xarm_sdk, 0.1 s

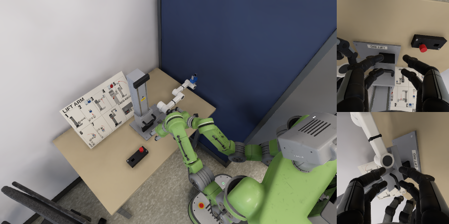R 596 73 918, 84 15 -53, -55 22 -80, 27, tips 18 -22 146, 18 21 146, -18 22 146, -18 -22 146. L 574 187 908, 45 5 -89, -18 98 -3, 41, tips 19 29 147, 18 -28 147, -18 -28 146, -18 28 146. Base. Camera 164 486 1860, 41 -37 -83, -65 -76 2
right.set_servo_cartesian([595.7, 72.7, 918.4, -123.3, 15.7, -89.8])
right.set_gripper_position(184)
right.move_thumb(18.1, -22.4, 145.9)
right.move_index(18.4, 20.9, 146.0)
right.move_middle(-18.4, 21.6, 145.8)
right.move_ring(-18.4, -21.6, 145.9)
left.set_servo_cartesian([573.6, 187.1, 908.3, -178.1, 26.8, -168.9])
left.set_gripper_position(279)
left.move_thumb(18.7, 29.0, 146.8)
left.move_index(18.4, -28.4, 146.6)
left.move_middle(-18.4, -28.3, 146.4)
left.move_ring(-18.4, 28.1, 146.5)
base.move(0.0, 0.0, 0.0)

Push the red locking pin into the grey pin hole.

right.set_servo_cartesian([612.4, 122.5, 913.5, -127.8, 4.3, -83.5])
right.set_gripper_position(211)
right.move_thumb(18.1, -24.0, 146.0)
right.move_index(18.4, 23.6, 146.5)
right.move_middle(-18.4, 24.1, 146.2)
right.move_ring(-18.4, -24.4, 146.4)
left.set_servo_cartesian([576.5, 247.3, 887.0, -179.6, 22.9, -168.5])
left.set_gripper_position(283)
left.move_thumb(18.7, 29.3, 146.9)
left.move_index(18.4, -29.0, 146.6)
left.move_middle(-18.4, -28.9, 146.5)
left.move_ring(-18.4, 28.6, 146.5)
